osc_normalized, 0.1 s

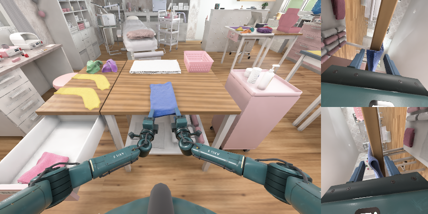R 626 -85 799, 99 13 -4, -3 -2 -100, 55. L 625 44 788, 99 -14 -4, 4 2 100, 55. Base. Head 0 40. Camera 114 0 1280, 77 0 -64, 0 -100 0

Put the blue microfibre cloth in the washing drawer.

[0.000, 0.000, 0.000, 0.000, 0.000, 0.000, -0.01, 0.006, -0.003, 0.003, 0.000, 0.000, 0.000, 0.00, 0.000, 0.000, 0.000, 0.000, 0.000]
